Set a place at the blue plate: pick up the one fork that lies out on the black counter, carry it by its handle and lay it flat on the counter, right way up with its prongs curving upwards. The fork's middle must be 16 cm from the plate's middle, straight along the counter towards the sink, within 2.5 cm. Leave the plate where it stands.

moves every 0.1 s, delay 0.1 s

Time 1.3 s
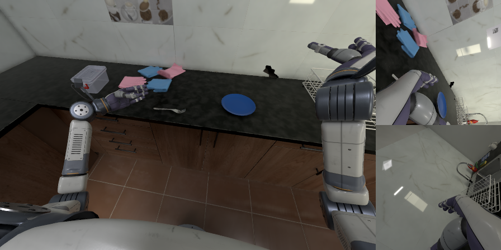C549 R600537351496491600600496504096t515488623i521606624m504606625r487607622l472604602e608610266 L452588371598484508503468405096t515512623i521394624m504394625r487393622l472396602e409627269

hold
Lm500502500
Li498500500m500519499r500511501l500502501
Li496500500m500544485r500542494l502524507
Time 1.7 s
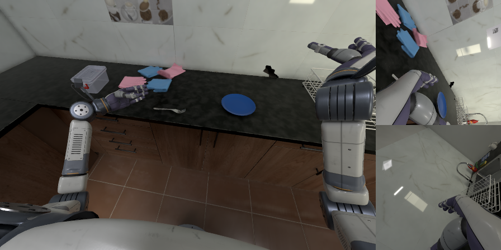C549 R600537351496491600600496504096t515488623i521606624m504606625r487607622l472604602e608610266 L452588371598484508503468405096t515512623i521394624m504394625r487393622l472396602e409627269

Li495500500m502556462r502564467l506554496
Lm502542456r503552448l507562468
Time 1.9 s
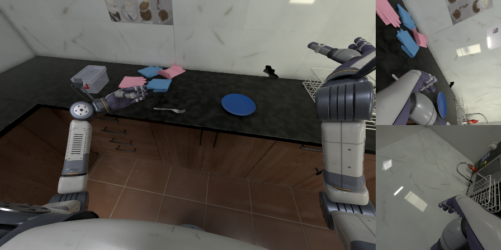C549 R600537351496491600600496504096t515488623i521606624m504606625r487607622l472604602e608610266 L452588371598484508503468405086t515512623i518395624m504427618r487421620l473410608e409627269

Li498500500m502519468r502525456l504539454
Ll502512462
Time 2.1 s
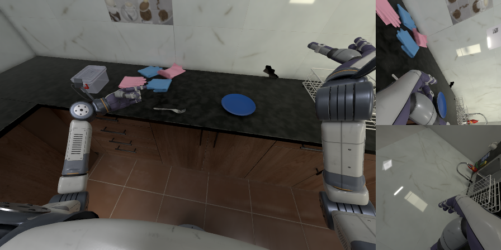C549 R600537351496491600600496504096t515488623i521606624m504606625r487607622l472604602e608610266 L452588371598484508503468405072t515512623i516396624m506455586r490460582l478458587e409627269

Lm500501494r500500495l500500484
Lm500500495r500499495l501500495
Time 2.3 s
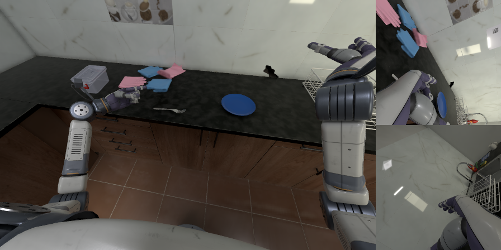C549 R600537351496491600600496504096t515488623i521606624m504606625r487607622l472604602e608610266 L452588371598484508503468405071t515512623i516395624m506457579r490461571l478461563e409627269

B500503495
B500510484
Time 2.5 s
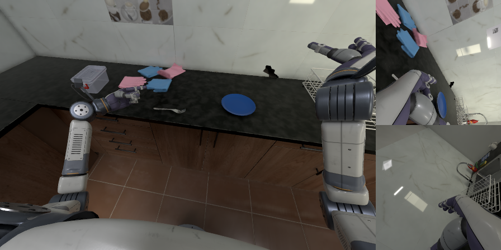C549 R600537351496491600600496504096t515488623i521606624m504606625r487607622l472604602e608610266 L452588371598484508503468405072t515512623i516395624m506457576r490460570l479462561e409627269

Ll500499499 B500521468
B499532452
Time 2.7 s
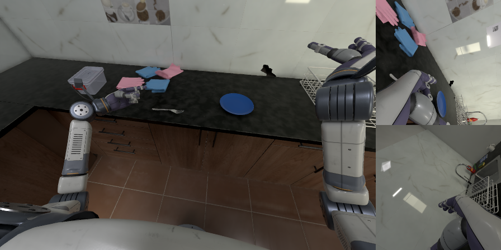C549 R600537351496491600600496504096t515488623i521606624m504606625r487607622l472604602e607610267 L452588371598485508503468405072t515512623i516395624m506457574r490460567l479462560e409627268

B498540439
B496545431
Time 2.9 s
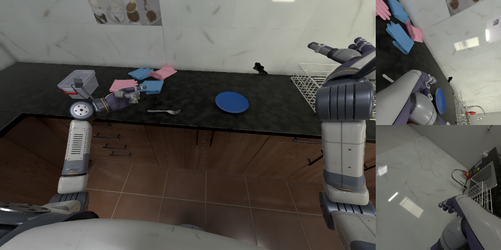C549 R600537351496491600600496504096t515488623i521606624m504606625r487607622l472604602e608610268 L452588371598485508503468405072t515512623i516395624m506457574r490460566l479461560e410627267

B494547428
B492547428
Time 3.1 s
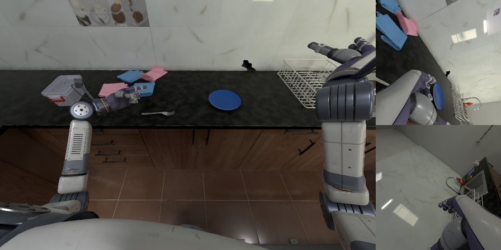C549 R600537351496492600600496504096t515488623i521606624m504606625r487607622l472604602e609610268 L452588371598484508503468405072t515512623i516395624m506457574r490460566l479461560e411627267

B490542433
B489536441
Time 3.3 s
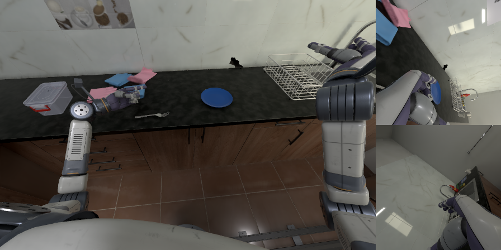C549 R600537351496491600600496504096t515488623i521606624m504606625r487607622l472604602e608610266 L452588371598484508503468405072t515512623i516395624m506457574r490460566l479461560e409627269

B490527454
B493519469
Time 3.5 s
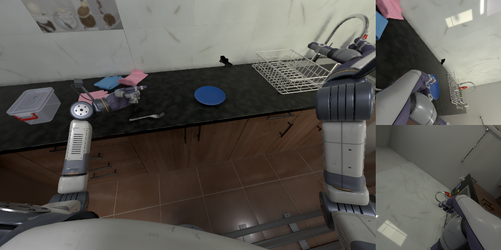C549 R600537351496491600600496504096t515488623i521606624m504606625r487607622l472604602e609610268 L452588371598484508502468405072t515512623i516395624m506457574r490460566l479461560e411627268

B497508486
hold
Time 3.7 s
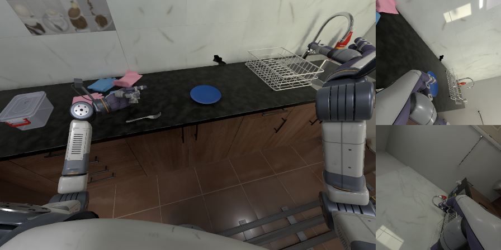C549 R600537351496491600600496504096t515488623i521606624m504606625r487607622l472604602e608610267 L452588371598484508502468405072t515512623i516395624m506457574r490460566l479461560e410627269

hold
hold
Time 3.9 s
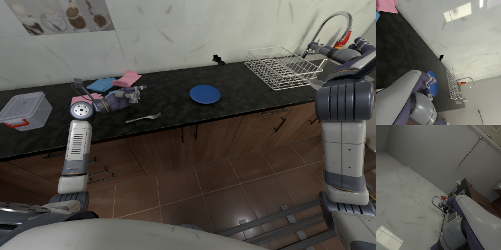C549 R600537351496492600600496504096t515488623i521606624m504606625r487607622l472604602e608610265 L452588371598484508503468405072t515512623i516395624m506457574r490460566l479461560e409627269

hold
hold
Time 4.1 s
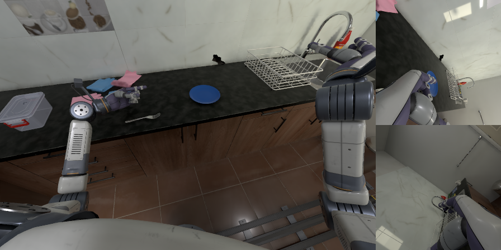C549 R600537351496491600600496504096t515488623i521606624m504606625r487607622l472604602e607610266 L452588371598484508503468405072t515512623i516395624m506457574r490460566l479461560e409627269

hold
hold
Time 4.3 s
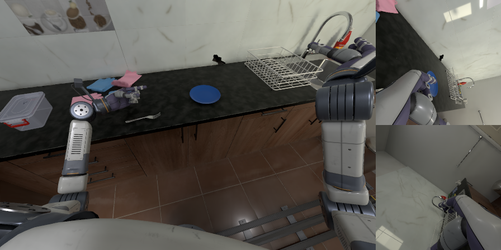C549 R600537351496491600600496504096t515488623i521606624m504606625r487607622l472604602e608610266 L452588371598484508503468405072t515512623i516395624m506457574r490460566l479461560e409627269

hold
L499505501500500504500t500490501i500510501
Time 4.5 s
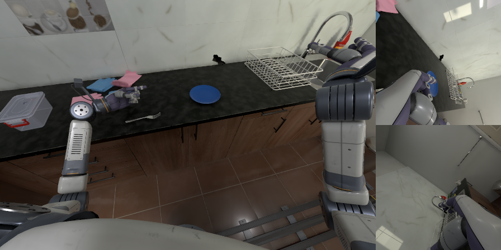C549 R600537351496491600600496504096t515488623i521606624m504606625r487607622l472604602e608610266 L452588371598484508503468405072t515512623i516395624m506457574r490460566l479461560e409627269

L496510502501500509500t500488501i500511501
L494516503501500514500t500487501i500513500
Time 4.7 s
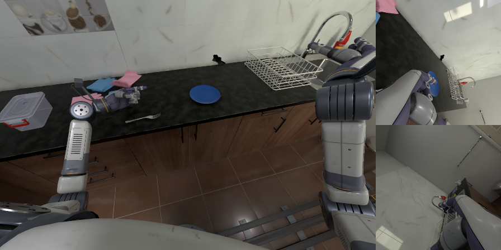C549 R600537351496491600600496504096t515488623i521606624m504606625r487607622l472604602e607610266 L452590371599487508504468405063t515507624i516401625m506457574r490460566l479461560e409626269

L493520504502500517500t500490497i499513490
L494522504502501519500t500489491i500514484
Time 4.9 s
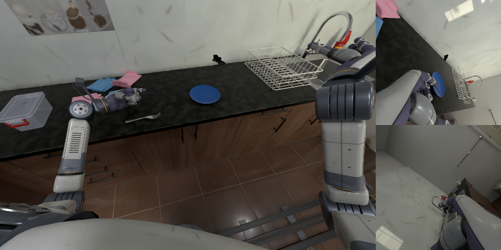C549 R600537351496491600600496504096t515488623i521606624m504606625r487607622l472604602e608610266 L451593371600497508507469405052t515499624i516408625m506457574r490460566l479461560e407625269

L494523504502501520500t501487483i501512484
L494522504502500520500t501491485i502510491
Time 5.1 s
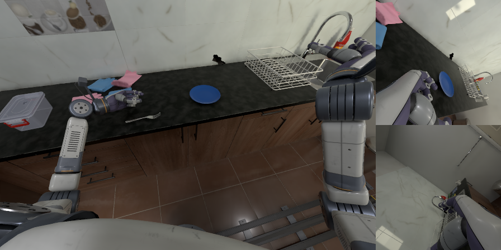C549 R600537351496491600600496504096t515488623i521606624m504606625r487607622l472604602e608610266 L449598372599510507510472405038t515491619i515420613m506457574r490460566l479461560e404623270

L494523504502500520500t500489490i501510497
L494522504502500520500t500489497i500505500
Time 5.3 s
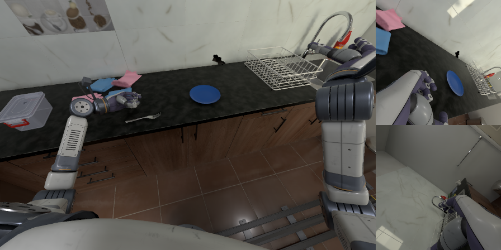C549 R600537351496491600600496504096t515488623i521606624m504606625r487607622l472604602e608610266 L448603373597524508514475404029t517485608i517425608m506457574r490460566l479461560e401621270

L494522504501500520500t501490499i500505500
L494522505501500519500t500498500
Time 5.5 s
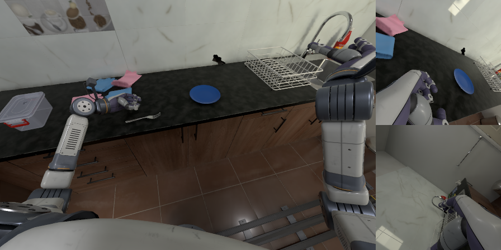C549 R600537351496491600600496504096t515488623i521606624m504606625r487607622l472604602e608610266 L447608374593537508517478404020t516478607i517429608m506457574r490460566l479461560e398619270

L494522505502500519500t500501500
L494523505502500519500t500501500
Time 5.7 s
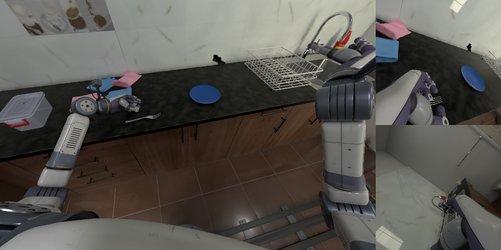C549 R600537351496491600600496504096t515488623i521606624m504606625r487607622l472604602e608610266 L445613375587548508519481404017t517476607i517431608m506457574r490460566l479461560e396617271

L494522504502500520500t500501500i500501500
L494522504502501520500t501496498i501505498m500500499r500500498l500500499
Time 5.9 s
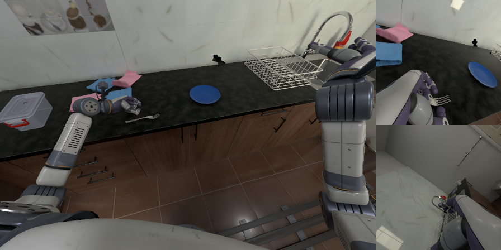C549 R600537351496491600600496504096t515488623i521606624m504606625r487607622l472604602e608610266 L444618376580559509521485403017t517476607i517432608m506457574r490460566l479461560e395616271

L495522505502501519500t500497500i500501500m500500501r500500499l501500500
L494523505502500519500t501495499i501504499m500500499r500500499l500500499
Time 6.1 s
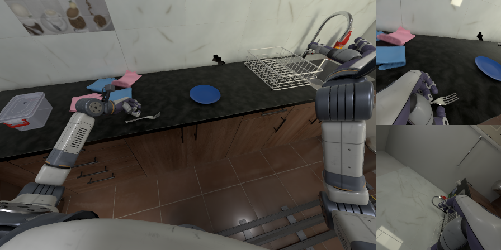C549 R600537351496491600600496504096t515488623i521606624m504606625r487607622l472604602e608610266 L442623377571570509522490403015t517475606i518434607m506457574r490460566l478461559e393614272

L495522505502500519500t500500501i499498501m500500501r500500501l500500501
L495520504502500518500
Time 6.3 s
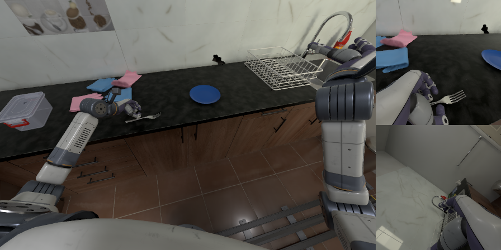C549 R600537351496491600600496504096t515488623i521606624m504606625r487607622l472604602e608610266 L441628378562578510523494403012t517473606i518435607m506457574r490460565l479461559e393614273

L495518504501500515500
L495517504500500509500i500499500
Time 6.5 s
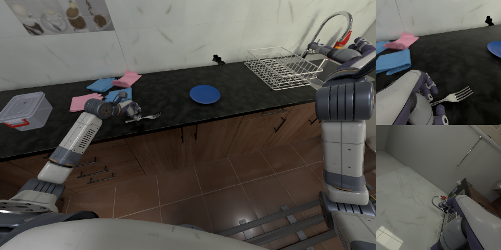C549 R600537351496491600600496504096t515488623i521606624m504606625r487607622l472604602e608610266 L439632379552585511524498403014t517474607i517433608m506457574r490460566l478461560e393613274

L494516504500500504500
L496511503
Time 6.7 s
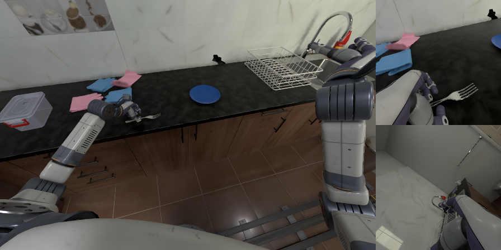C549 R600537351496491600600496504096t515488623i521606624m504606625r487607622l472604602e607610266 L438635379547587511524499403014t517474607i517432608m506457574r490460566l478461560e393613274

hold
hold
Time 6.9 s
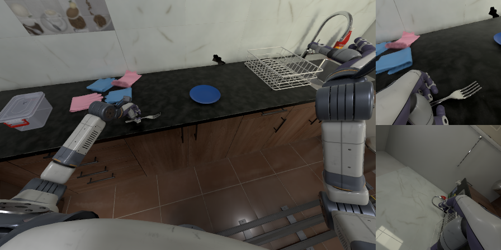C549 R600537351496491600600496504096t515488623i521606624m504606625r487607622l472604602e608610266 L437637380547588511524499403014t517474607i517432608m506457574r490460566l478461560e394614274

hold
L500501500
L501503500
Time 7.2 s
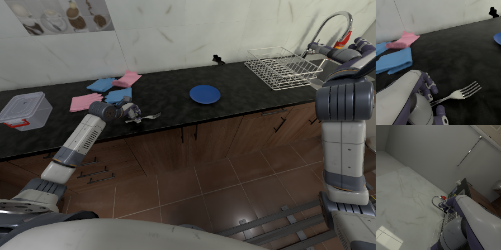C549 R600537351496491600600496504096t515488623i521606624m504606625r487607622l472604602e608610266 L437637380547588511524499403014t517474607i517432608m506457574r490460566l478461560e394614274

L501505500
L502506500500499500500
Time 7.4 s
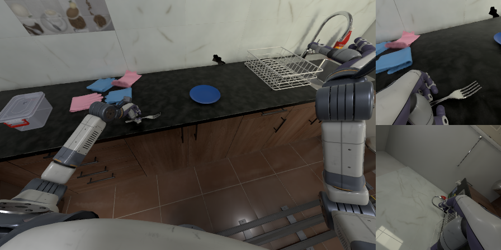C549 R600537351496491600600496504096t515488623i521606624m504606625r487607622l472604602e608610266 L438638380547588511524499403014t517474607i517432608m506457574r490460566l478461560e394614274

L501506500
L501506501
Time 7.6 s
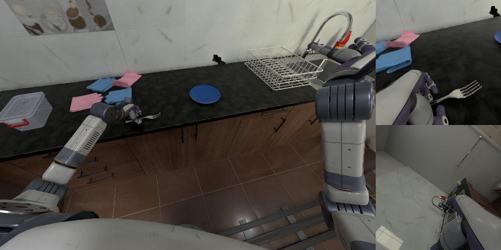C549 R600537351496491600600496504096t515488623i521606624m504606625r487607622l472604602e608610266 L438639380547588511524499403014t517474607i517432608m506457574r490460566l478461560e394614274

L500506502
L500506502
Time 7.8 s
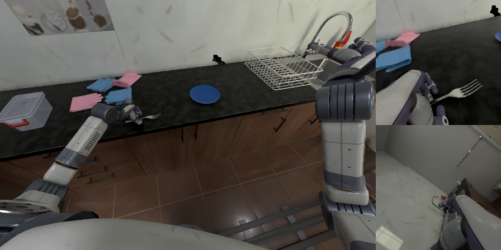C549 R600537351496491600600496504096t515488623i521606624m504606625r487607622l472604602e608610266 L438641380547588511525499403014t517474607i517432608m506457574r490460566l478461560e395615274

L500505502
L499505502
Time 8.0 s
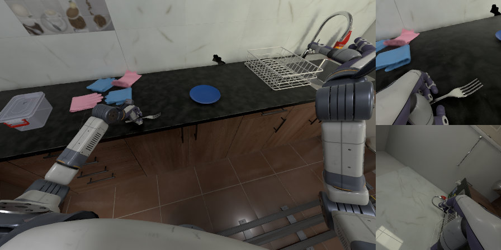C549 R600537351496491600600496504096t515488623i521606624m504606625r487607622l472604602e608610266 L438642381547588511525499403014t517474607i517432608m506457574r490460566l478461560e395615274

L499505503
L499506503
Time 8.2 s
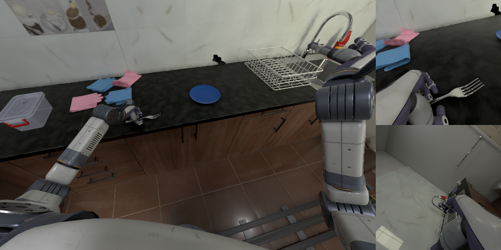C549 R600537351496491600600496504096t515488623i521606624m504606625r487607622l472604602e608610266 L438642381547588511525499403014t517474607i517432608m506457574r490460566l478461560e395615274

L500506502
L500506502
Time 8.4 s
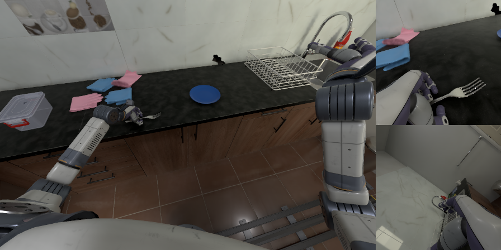C549 R600537351496491600600496504096t515488623i521606624m504606625r487607622l472604602e608610266 L438643382547588511525499403014t517474607i517432608m506457574r490460566l478461560e396616274

L500507502t500499500
L500500500
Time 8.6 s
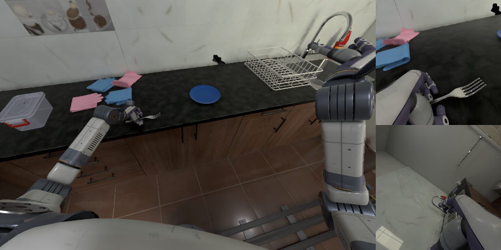C549 R600537351496491600600496504096t515488623i521606624m504606625r487607622l472604602e608610266 L438644382547588511525500403014t518474606i517432607m506457574r490460566l478461560e396616275

hold
hold
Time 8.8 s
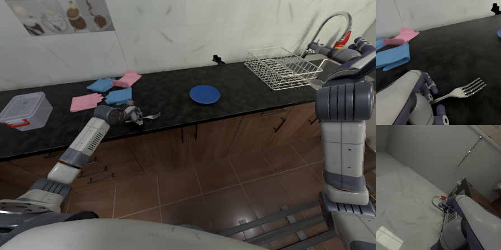C549 R600537351496491600600496504096t515488623i521606624m504606625r487607622l472604602e607610266 L437644382547588511525499403014t518474606i517432607m506457574r490460566l478461560e396616275

hold
hold
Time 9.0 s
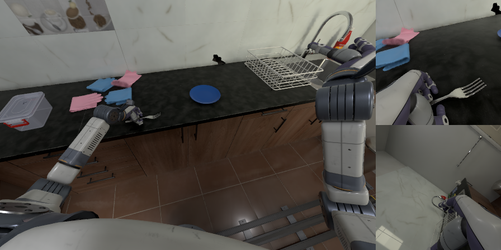C549 R600537351496491600600496504096t515488623i521606624m504606625r487607622l472604602e608610265 L438644382547588511525499403014t518473606i517432607m506457574r490460566l478461560e396616274

hold
L500501500t500496500i500505500
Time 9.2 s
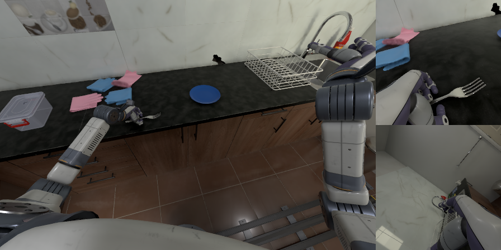C549 R600537351496491600600496504096t515488623i521606624m504606625r487607622l472604602e608610266 L438644382547588511525499403014t517473606i517432608m506457574r490460566l478461560e396616274

hold
Lt500496500
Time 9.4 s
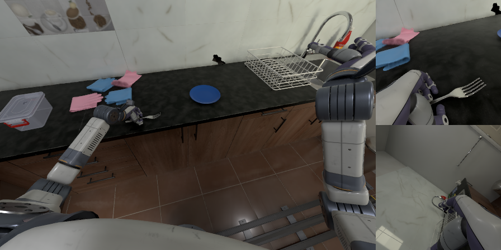C549 R600537351496491600600496504096t515488623i521606624m504606625r487607622l472604602e608610266 L438644382547588511525499403011t518472607i517434608m506457574r490460566l478461560e396616274

Li501505500
Lt500498500i501505500
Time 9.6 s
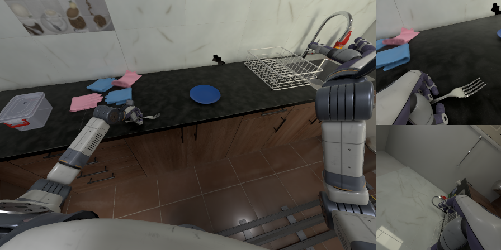C549 R600537351496491600600496504096t515488623i521606624m504606625r487607622l472604602e608610266 L438644382547588511525499403008t518470607i518437608m506457574r490460566l478461560e396616274

Lt500498500
Lt499497500i500505500
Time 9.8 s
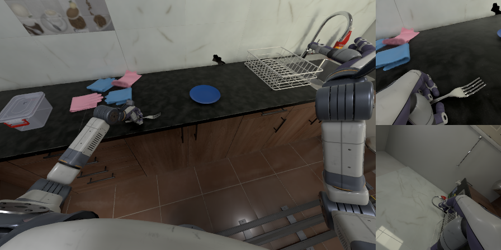C549 R600537351496491600600496504096t515488623i521606624m504606625r487607622l472604602e608610266 L438644382547588511525499403005t518469606i518440608m506457574r490460566l478461560e396616274

Lt499497500i500505500
Lt499497500i500505500
